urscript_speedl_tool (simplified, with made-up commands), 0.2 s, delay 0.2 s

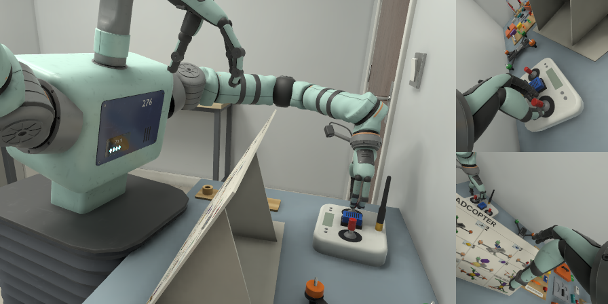R -32 44 477, -8 100 4, 90 8 -43, 81, tips 13 -10 103, 18 89 104, 3 90 105. L 296 330 681, 0 100 7, 15 -7 99, 23, tips 13 -21 105, 20 -57 106, 5 -57 105. Base. Camera 402, 1 32 95, 100 -4 0

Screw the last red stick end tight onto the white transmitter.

right: speedl(in_tool([-0.001, 0.002, 0.001, 0.00, 0.00, 0.00]), a=5)
right: rq_move(0)
right: set_thumb([0.000, 0.000, 0.000])
right: set_index([0.000, 0.000, 0.000])
right: set_middle([0.000, 0.000, 0.000])
left: speedl(in_tool([0.001, -0.003, 0.002, -0.21, 0.27, -1.92]), a=5)
left: rq_move(182)
left: set_thumb([0.000, 0.000, 0.000])
left: set_index([0.000, 0.000, 0.000])
left: set_middle([0.000, 0.000, 0.000])
set_base([0.000, 0.000, 0.00])
